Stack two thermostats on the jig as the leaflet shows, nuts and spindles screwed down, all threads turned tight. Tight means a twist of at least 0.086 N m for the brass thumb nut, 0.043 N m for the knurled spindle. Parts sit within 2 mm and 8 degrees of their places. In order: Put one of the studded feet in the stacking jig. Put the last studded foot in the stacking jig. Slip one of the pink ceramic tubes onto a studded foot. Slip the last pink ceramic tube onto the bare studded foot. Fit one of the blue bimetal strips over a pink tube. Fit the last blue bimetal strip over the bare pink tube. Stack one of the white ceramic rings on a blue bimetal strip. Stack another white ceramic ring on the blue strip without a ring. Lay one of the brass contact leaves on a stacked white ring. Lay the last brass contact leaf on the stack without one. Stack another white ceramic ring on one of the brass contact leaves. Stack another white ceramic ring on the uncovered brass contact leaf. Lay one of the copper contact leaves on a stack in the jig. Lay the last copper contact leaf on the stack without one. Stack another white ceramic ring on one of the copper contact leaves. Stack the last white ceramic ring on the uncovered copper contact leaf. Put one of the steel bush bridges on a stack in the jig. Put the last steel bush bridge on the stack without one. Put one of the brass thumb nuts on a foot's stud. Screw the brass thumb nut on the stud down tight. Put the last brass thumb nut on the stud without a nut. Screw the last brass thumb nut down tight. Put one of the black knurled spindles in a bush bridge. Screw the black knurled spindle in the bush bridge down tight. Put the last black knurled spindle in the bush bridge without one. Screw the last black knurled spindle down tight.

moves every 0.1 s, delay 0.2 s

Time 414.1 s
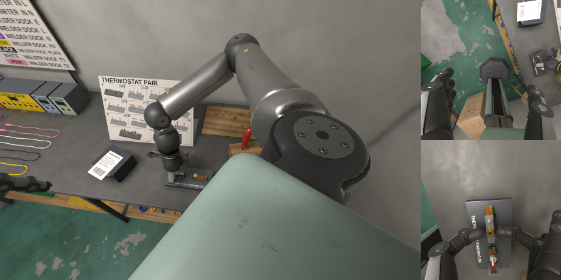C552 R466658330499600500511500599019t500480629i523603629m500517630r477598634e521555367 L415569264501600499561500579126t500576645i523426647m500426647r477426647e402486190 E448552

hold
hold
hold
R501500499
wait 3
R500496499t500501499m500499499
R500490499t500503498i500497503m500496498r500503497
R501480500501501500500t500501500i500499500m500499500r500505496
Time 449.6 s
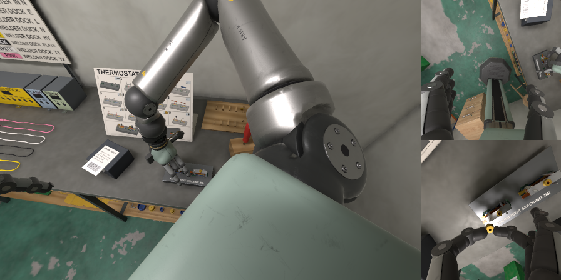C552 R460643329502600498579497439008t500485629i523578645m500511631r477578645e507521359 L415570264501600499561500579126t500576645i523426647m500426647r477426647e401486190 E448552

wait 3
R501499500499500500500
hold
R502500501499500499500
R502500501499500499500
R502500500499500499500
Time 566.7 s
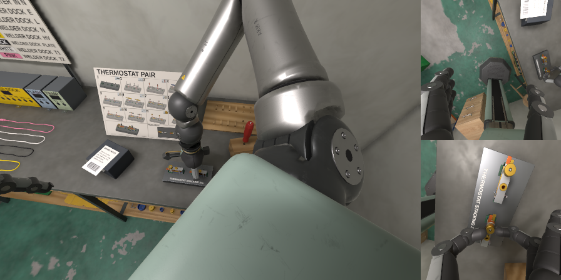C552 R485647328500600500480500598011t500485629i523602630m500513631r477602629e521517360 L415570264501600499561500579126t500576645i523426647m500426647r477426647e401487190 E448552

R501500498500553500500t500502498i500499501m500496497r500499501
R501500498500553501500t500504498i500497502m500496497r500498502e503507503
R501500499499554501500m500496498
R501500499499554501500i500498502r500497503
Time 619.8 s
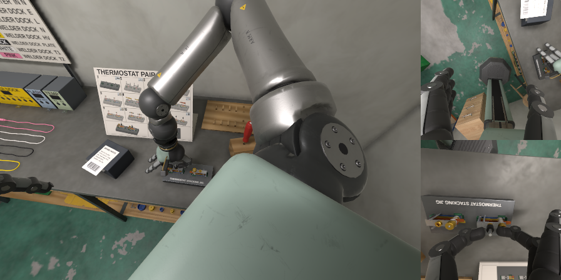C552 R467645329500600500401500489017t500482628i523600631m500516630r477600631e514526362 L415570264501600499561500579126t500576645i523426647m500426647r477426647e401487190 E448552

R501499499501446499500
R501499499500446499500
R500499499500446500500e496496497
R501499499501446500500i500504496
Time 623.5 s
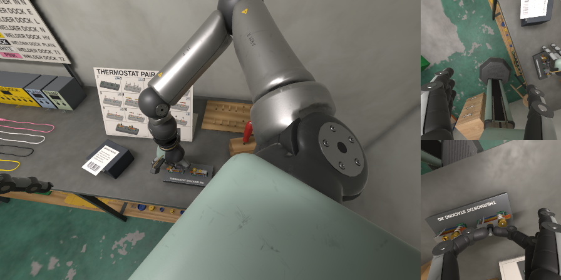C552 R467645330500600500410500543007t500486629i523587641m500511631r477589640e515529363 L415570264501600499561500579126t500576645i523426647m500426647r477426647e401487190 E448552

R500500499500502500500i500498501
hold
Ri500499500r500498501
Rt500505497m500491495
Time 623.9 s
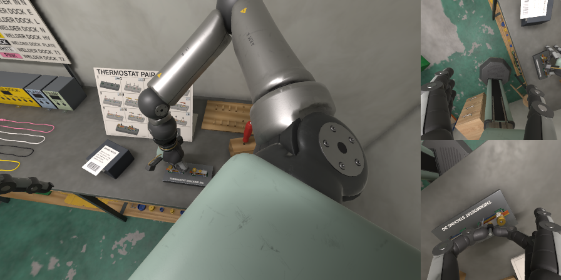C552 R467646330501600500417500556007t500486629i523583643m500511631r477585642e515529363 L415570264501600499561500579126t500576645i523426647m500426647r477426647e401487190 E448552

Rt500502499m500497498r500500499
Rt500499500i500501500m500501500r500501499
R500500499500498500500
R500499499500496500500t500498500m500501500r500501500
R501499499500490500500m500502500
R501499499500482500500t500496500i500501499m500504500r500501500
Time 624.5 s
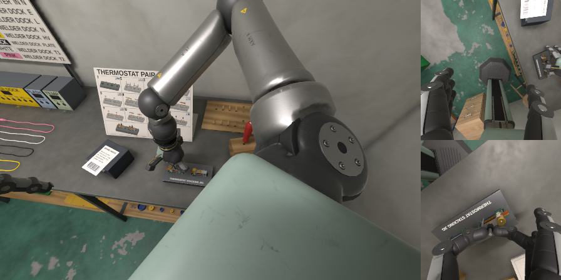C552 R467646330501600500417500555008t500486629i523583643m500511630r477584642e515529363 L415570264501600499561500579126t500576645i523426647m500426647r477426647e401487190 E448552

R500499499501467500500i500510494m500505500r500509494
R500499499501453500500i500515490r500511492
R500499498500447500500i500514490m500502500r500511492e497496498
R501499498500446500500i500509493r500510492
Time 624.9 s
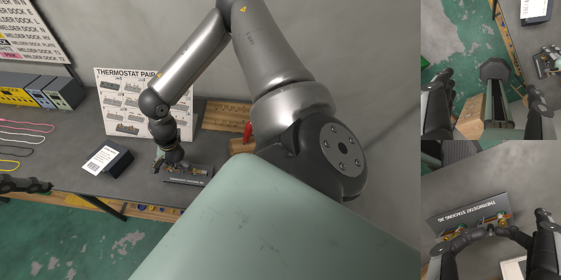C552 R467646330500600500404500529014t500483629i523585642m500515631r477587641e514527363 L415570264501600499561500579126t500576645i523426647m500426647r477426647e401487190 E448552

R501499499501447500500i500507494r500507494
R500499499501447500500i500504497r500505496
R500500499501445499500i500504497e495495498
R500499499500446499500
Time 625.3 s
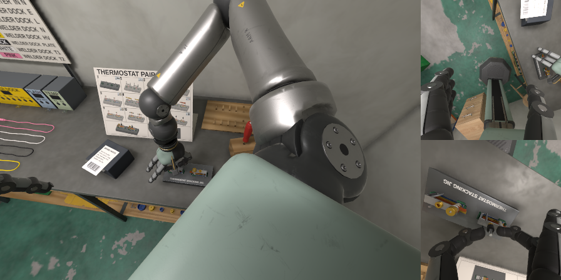C552 R467645329500600500413500451017t500482628i523599632m500517631r477600631e513525362 L415570264501600499561500579126t500576645i523426647m500426647r477426647e401487190 E448552

R501499499500446500500
R501499499501447500500
R501500499501446500500i500502498
R501499499501446500500e496495497
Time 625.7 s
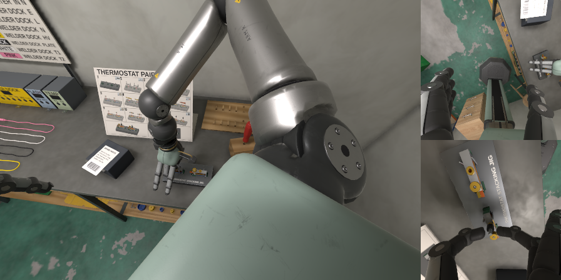C552 R467645329500600500475500403017t500482629i523601631m500517631r477602629e512522360 L415570264501600499561500579126t500576645i523426647m500426647r477426647e401487190 E448552

R501499499501446499500e502505503
R501499499500449499500
R501500500500466500500
R500499500500482500500
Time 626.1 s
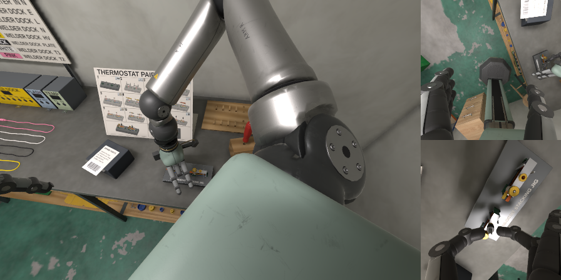C552 R467646329500600501554500416017t500482629i523601631m500517631r477602629e510521360 L415570264501600499561500579126t500576645i523426647m500426647r477426647e401487190 E448552

R500499499500493500500
hold
hold
R501499499500501500500t500502500i500502498m500498500
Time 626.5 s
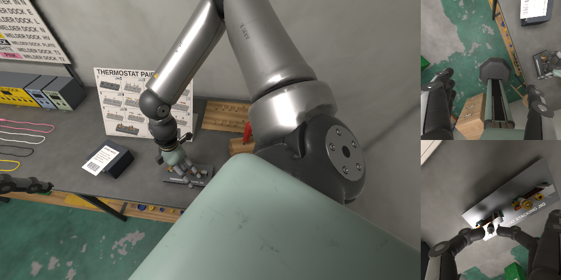C552 R467646330500600500579500439017t500482629i523601631m500517631r477602629e510520359 L415570264501600499561500579126t500576645i523426647m500426647r477426647e401487190 E448552

R501499499500503500500t500505500m500495500
R501499499500506500500
R500500499500511500500t500504500m500495500
R500500499500525500500t500503500m500495500e502507503
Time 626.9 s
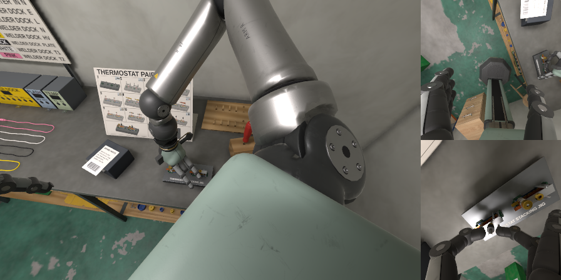C552 R467645330500600500578500438014t500483629i523600631m500515631r477602629e510520359 L415570264501600499561500579126t500576645i523426647m500426647r477426647e401487190 E448552

R500499499500540500500t500503500m500498500
R501499499500547501500t500500499i500502498m500497498
R501500499500549501500t500501498i500499500m500495496r500496503
R500500499500550500500i500499501m500495497r500494505
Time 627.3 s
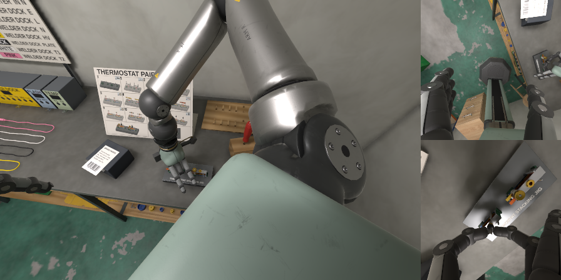C552 R467645329500600500551500414007t500486629i523600631m500511631r477602629e511522360 L415570264501600499561500579126t500576645i523426647m500426647r477426647e401487190 E448552

R500500499500549500500t500504498i500499501m500494498r500494505e502509504
R500499499499549500500i500499501m500494497r500494505
R501499500499548500500t500505498i500497502m500493497r500494505
R500500500500548501500t500506497i500496503m500492496r500494504
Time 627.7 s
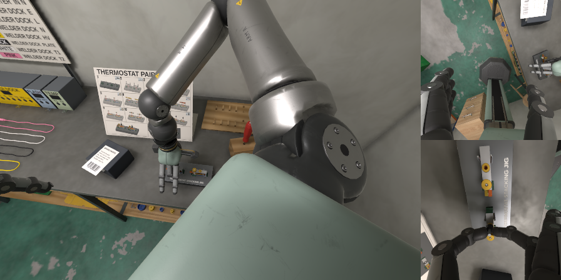C552 R467645329500600501480501402007t500485629i523598634m500510630r477597634e513525362 L415570264501600499561500579126t500576645i523426647m500426647r477426647e401487190 E448552

R500500499500548501500i500497502m500491496r500496502
R501500499500549500500i500495504m500490495r500498501e502508503
R501500500500548500500t500507496i500494504m500489494r500495503
R501500500499549500500m500488494r500493504
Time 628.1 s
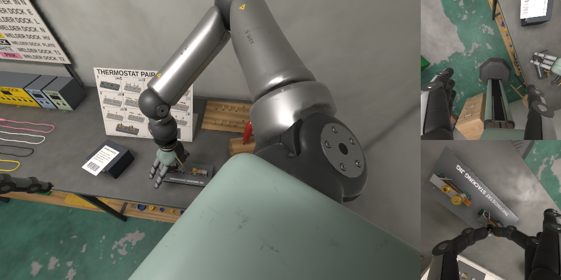C552 R467645329500600500419500441007t500486629i523594636m500510631r477590639e514527363 L415570264501600499561500579126t500576645i523426647m500426647r477426647e401487190 E448552

R501500499499546501500
R501500499500532500500i500496502r500494503
R501500499500516500500i500496502m500488493r500495503
R501500499500507500500i500496502r500495502
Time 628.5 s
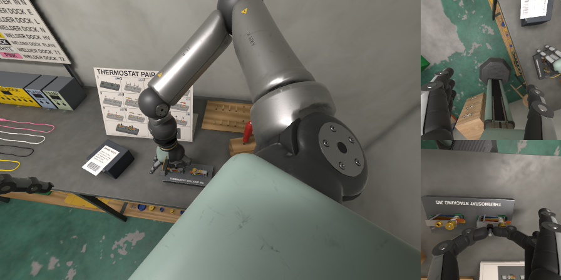C552 R467646330500600500400500509007t500486629i523588640m500510631r477584642e516529364 L415570264501600499561500579126t500576645i523426647m500426647r477426647e401487190 E448552

Ri500496502
Ri500496502
hold
Rt500506497i500498501m500491495
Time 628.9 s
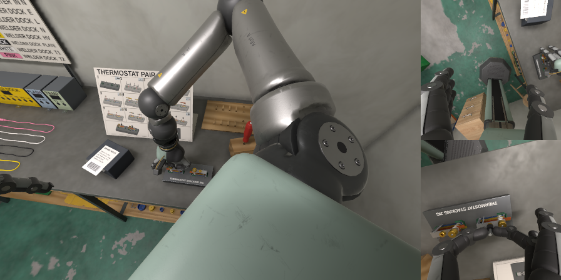C552 R467646330500600500403500524007t500486629i523583643m500510631r477578645e516529364 L415570264501600499561500579126t500576645i523426647m500426647r477426647e401487190 E448552

Rt500502499i500501500m500497499
Rt500499500i500502499m500501500
R501500499500498500500
R501500499500496500500t500498500m500501500
R500499499500490500500t500498500m500502500
R500499499500482500500t500496500m500504500
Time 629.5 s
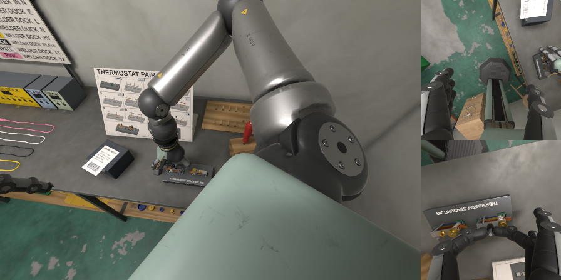C552 R467646330500600500402500522008t500486629i523582643m500511631r477578645e516529364 L415570264501600499561500579126t500576645i523426647m500426647r477426647e401487190 E448552

R500499499501470500500m500505500
R500499499501459500500t500498500i500510494m500504500r500511494
R500499499500455500500i500513491r500517491
R500499499500454500500i500513491
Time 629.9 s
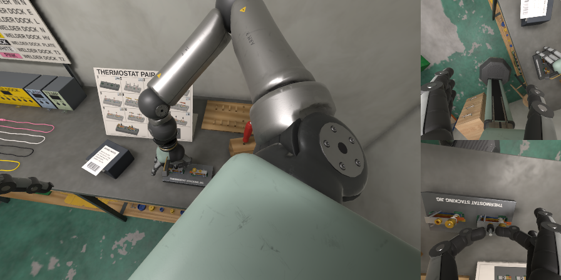C552 R467646330500600500401500486015t500482629i523583643m500515631r477578645e515528363 L415570264501600499561500579126t500576645i523426647m500426647r477426647e401487190 E448552

R501499499501453500500i500511492r500512491
R501499498501453500500r500509493e496496498
R501499499501453500500i500504496r500507494
R501500499500453499500i500502498
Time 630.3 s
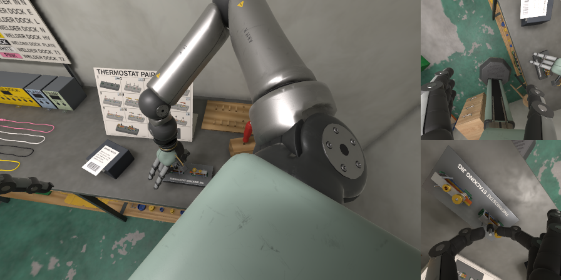C552 R467646329500600500433500426017t500482629i523600632m500517631r477596634e513525362 L415570264501600499561500579126t500576645i523426647m500426647r477426647e401487190 E448552

R500500499500453499500r500501499
R500499499501453500500
R501499499501454500500e498496498
R501499499500453500500r500503497
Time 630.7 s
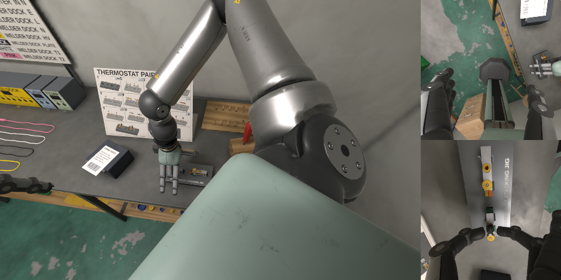C552 R467646329500600500498500400017t500482629i523602629m500517631r477600632e511523360 L415570264501600499561500579126t500576645i523426647m500426647r477426647e401487190 E448552

R501499500500452500500
R501499500501456500500
R501499499501470500500r500503497e497500499
R500499498500485500500e502505503
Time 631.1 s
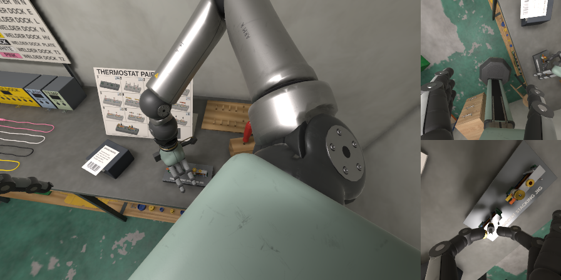C552 R467645330500600500564500423017t500482629i523603629m500517631r477600631e510520359 L415570264501600499561500579126t500576645i523426647m500426647r477426647e401487190 E448552

R501500499500494500500r500504496
Rr500503497
hold
R500499499500500500500
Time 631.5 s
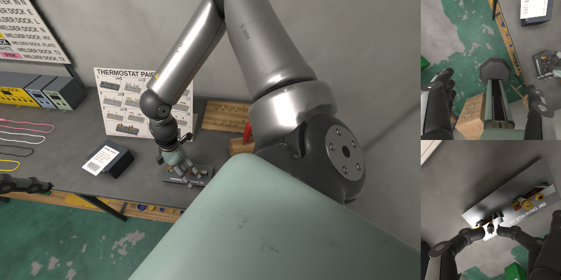C552 R467646329500600500579500439017t500482629i523603629m500517631r477600631e511520359 L415570264501600499561500579126t500576645i523426647m500426647r477426647e401487190 E448552

Rr500503498
Rt500502500m500498500
R500499499500501500500t500505500m500495500
R501499499500503500500m500495500
R501499499500506500500t500504500m500495500
R500499499500511500500t500503500m500495500
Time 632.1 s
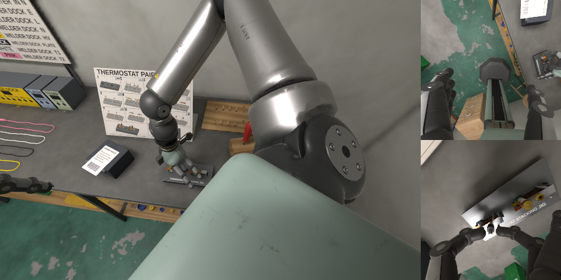C552 R467646329500600500579500439014t500483629i523603629m500515631r477602630e510520359 L415570264501600499561500579126t500576645i523426647m500426647r477426647e401487190 E448552

R500499499500525500500t500503500m500495500
R500500499500540500500t500500499m500497498
R500500499500547500500t500503497i500496504m500493495r500496503e504509505
R500500499500549500500t500505496i500494505m500490493r500494505
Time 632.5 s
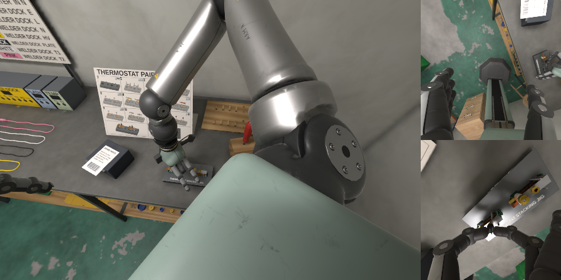C552 R467645329500600500564500423007t500486629i523603629m500511632r477602629e511521360 L415570264501600499561500579126t500576645i523426647m500426647r477426647e401487190 E448552

R501500500500548501500t500506496i500494505m500490494r500494505
R501500500500548501500t500507496i500494505m500489494r500494505
R501500499499549500500i500494505r500494505
R500500499499548500500i500493505r500493505
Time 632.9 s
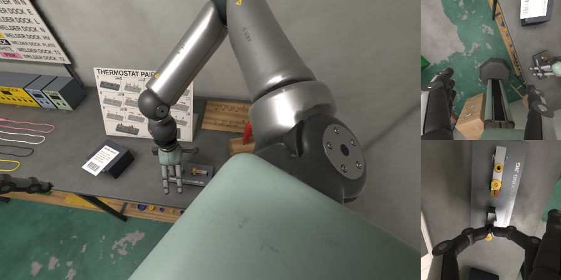C552 R467646329500600501498501400007t500486629i523597634m500510630r477597634e512524361 L415570264501600499561500579126t500576645i523426647m500426647r477426647e401487190 E448552

R500500499500548500500r500493504e503508504
R500500499500548501500
R501500500500548501500i500496503r500495503
R501500500499548500500t500507496i500495503r500493504
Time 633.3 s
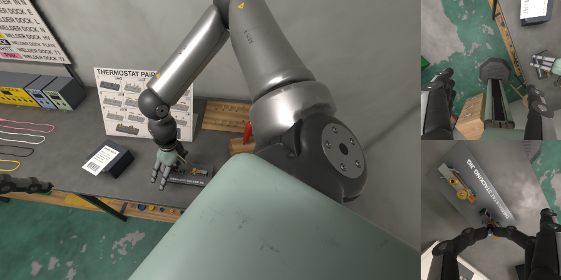C552 R467646329500600500431501427007t500486629i523590639m500510631r477589640e514526362 L415570264501600499561500579126t500576645i523426647m500426647r477426647e401487190 E448552

R501500499499549500500i500497502
R501500499500547501500
R501500499500532501500
R501500499500517500500
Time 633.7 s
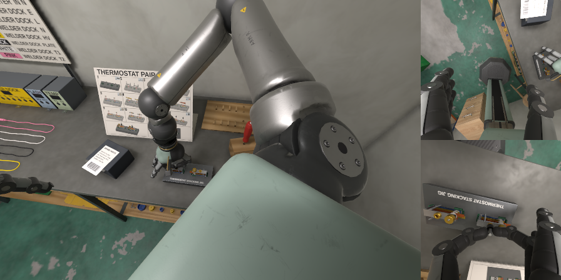C552 R467646330500600500400500492007t500486629i523586642m500510631r477582644e515528363 L415570264501600499561500579126t500576645i523426647m500426647r477426647e401487190 E448552

R501500499500506500500r500498501
R500499499500500500500
hold
hold
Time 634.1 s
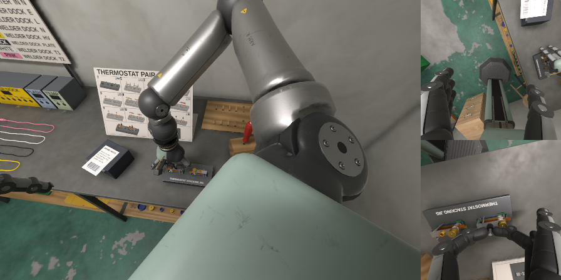C552 R467646330500600500403500523007t500486629i523586642m500510631r477580644e515529364 L415570264501600499561500579126t500576645i523426647m500426647r477426647e401487190 E448552

hold
hold
R501499499500503500500
R501499499500507500500t500508495m500487492
R501499499500508500500
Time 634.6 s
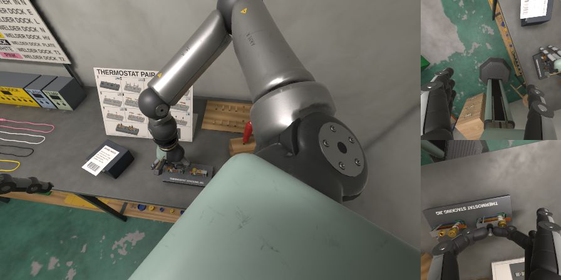C552 R467646330500600500402500522007t500486629i523586642m500510631r477579645e515529363 L415570264501600499561500579126t500576645i523426647m500426647r477426647e401487190 E448552

R501499499500508500500
R500500499500508500500
R500500499500508500500
R501499499500506501500
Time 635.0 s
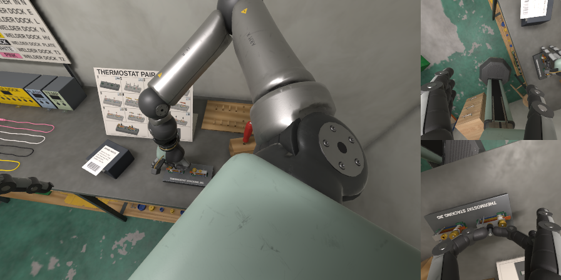C552 R467646330500600500405500532007t500486629i523586642m500511631r477579645e515529363 L415570264501600499561500579126t500576645i523426647m500426647r477426647e401487190 E448552

R501499499500504501500
R501500499500503500500
R501500499500503500500
R501499499500503500500
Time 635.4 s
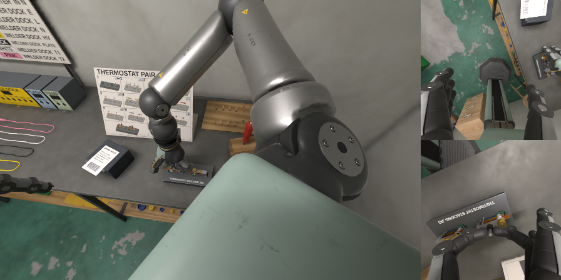C552 R467646330500600500408500540007t500486629i523586642m500511631r477579645e516529364 L415570264501600499561500579126t500576645i523426647m500426647r477426647e401487190 E448552

R501499500500503500500
R501500500500503500500
R500500499501503500500
R500500499501503500500
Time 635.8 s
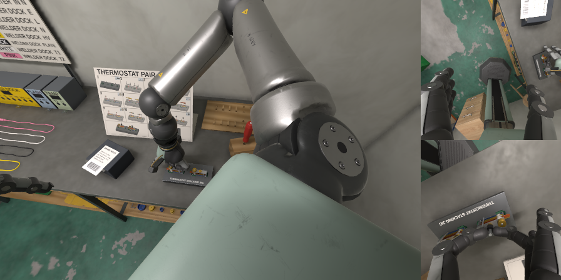C552 R467645330500600500410500544007t500486629i523586642m500511631r477579645e516529364 L415570264501600499561500579126t500576645i523426647m500426647r477426647e401487190 E448552

R501500499500503500500
R501500499500503500500
R501499499500503500500
hold
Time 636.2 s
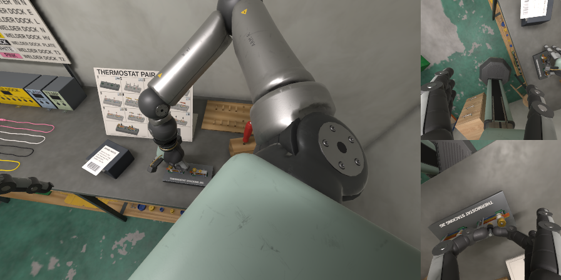C552 R467646330500600500412500548007t500486629i523586642m500511631r477579645e516530364 L415570264501600499561500579126t500576645i523426647m500426647r477426647e401487190 E448552

hold
R501500499500499500500t500506496m500490494
Rt500502499m500496498
R501500500500498500500t500499500m500501500
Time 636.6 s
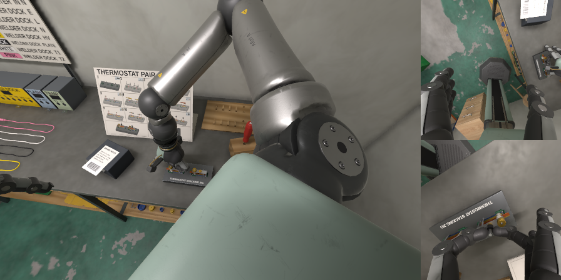C552 R467645330500600500413500550007t500486629i523586642m500510631r477579645e516529364 L415570264501600499561500579126t500576645i523426647m500426647r477426647e401487190 E448552

R501500500500496500500
R501500499500490500500t500498500m500501500
R500500499500483500500t500498500m500502500
R500499499500473500500t500496500m500504500
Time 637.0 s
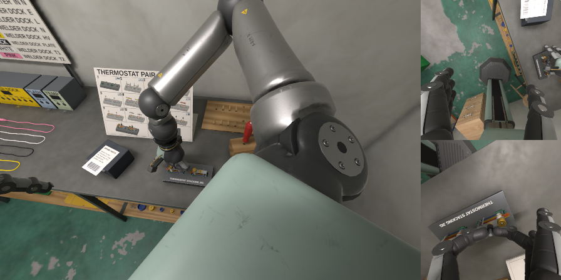C552 R467646330500600500412500547008t500486629i523586642m500511630r477579645e516529364 L415570264501600499561500579126t500576645i523426647m500426647r477426647e401487190 E448552

R500499499501464500500m500505500
R501499498501460500500i500508495r500511494
R500499498500460500500t500499500i500512491r500514492
R500499499500460500500i500511492r500514492
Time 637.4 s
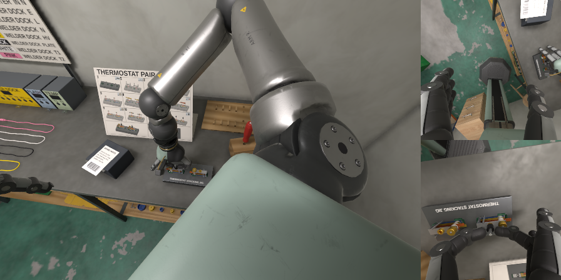C552 R467646330500600500400500509014t500483629i523586642m500515630r477579645e515528363 L415570264501600499561500579126t500576645i523426647m500426647r477426647e401487190 E448552

R500499500501462500500i500508494r500511492
R501499499501473500500i500506495r500507494
R501499499500485500500r500508493
R500499499500494500500r500508493
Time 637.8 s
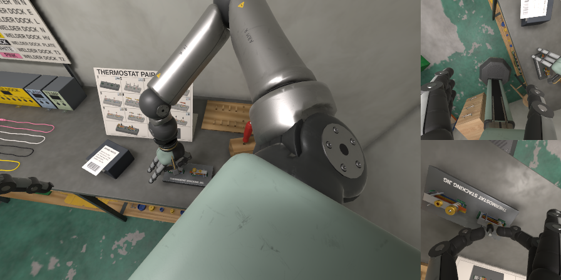C552 R467646330500600500412500452017t500482629i523599633m500517631r477595636e513525362 L415570264501600499561500579126t500576645i523426647m500426647r477426647e401487190 E448552

Ri500502498
Rr500504496
Rr500503497
Rt500502500m500498500r500502498
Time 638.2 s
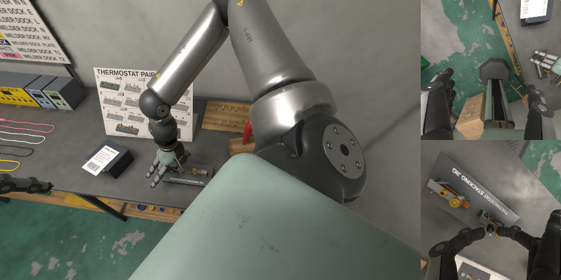C552 R467646329500600500420500440018t500481629i523601630m500517631r477601631e513524361 L415570264501600499561500579126t500576645i523426647m500426647r477426647e401487190 E448552

Rt500505500m500495500
hold
Rt500504500m500495500
Rt500503500m500495500
Rt500501500m500495500
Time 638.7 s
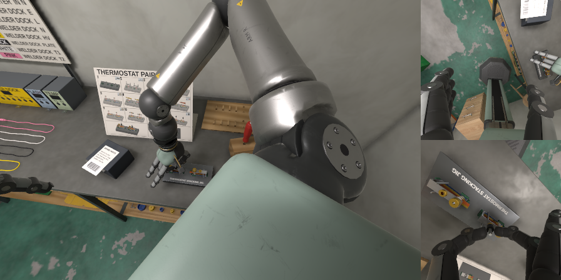C552 R467646329500600500420500441009t500485629i523601631m500512631r477600632e513524361 L415570264501600499561500579126t500576645i523426647m500426647r477426647e401487190 E448552

Rt500500499m500497498
Rt500502498i500499500m500495497r500501499
Rt500504498i500498501m500494497r500499500
Ri500498501m500494497r500499501
Rt500505498i500499500m500493497r500499501
Rt500505497i500501499m500492496r500499500
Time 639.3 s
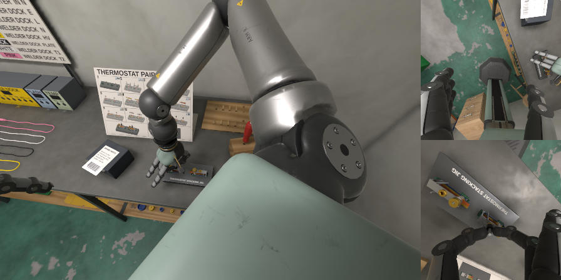C552 R467646329500600500420500441007t500485629i523597634m500510631r477598633e513524361 L415570264501600499561500579126t500576645i523426647m500426647r477426647e401487190 E448552

Rt500506497i500501499m500491495r500498501
Rm500490495r500498502
R501500499500503500500t500507496i500501499m500489494r500493504
R501500499500506500500
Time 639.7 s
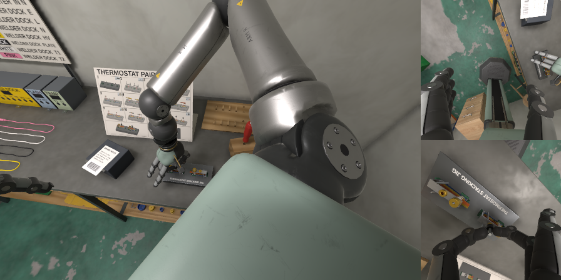C552 R467646330500600500420500441007t500486629i523592638m500510631r477595635e513524361 L415570264501600499561500579126t500576645i523426647m500426647r477426647e401487190 E448552

R501500499500508500500t500508496i500502499m500488493r500494504e503505503
R501500499500508500500t500508495i500502499m500487492r500494503
R501500500500508500500i500501499m500486492r500494504
R501500500500508500500t500509495m500486491r500494503
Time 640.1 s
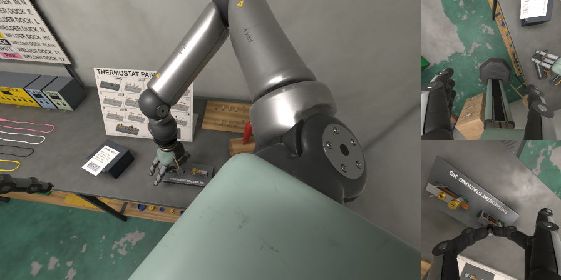C552 R467646329500600500415500447007t500486629i523590640m500510631r477588639e513525362 L415570264501600499561500579126t500576645i523426647m500426647r477426647e401487190 E448552

R500500499500506500500i500499501m500485491r500495503
R500500499500504500500
R501500499500503501500r500497501
R501500500500503501500
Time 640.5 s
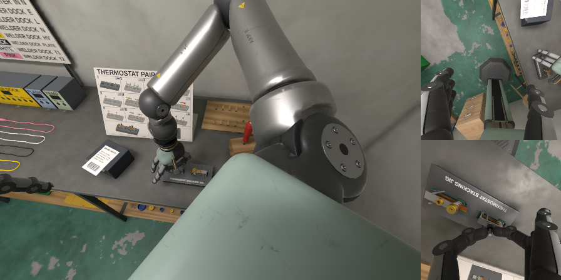C552 R467646330500600500410500456007t500486629i523588641m500510631r477581643e514526362 L415570264501600499561500579126t500576645i523426647m500426647r477426647e401487190 E448552

R501500500500503500500
R500500499500503500500
R500500499500505500500
R500500500500507500500
